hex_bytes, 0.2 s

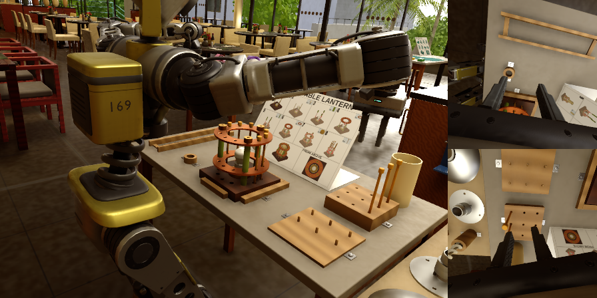R 396 292 832, 0 100 1, -83 0 56, 31. L -101 295 1238, 1 100 0, 79 -1 62, 51. Base. Camera 1297, 3 38 92, 100 -7 0

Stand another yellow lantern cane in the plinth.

7C76768B880880C77CB6E800800800800800800884800800800
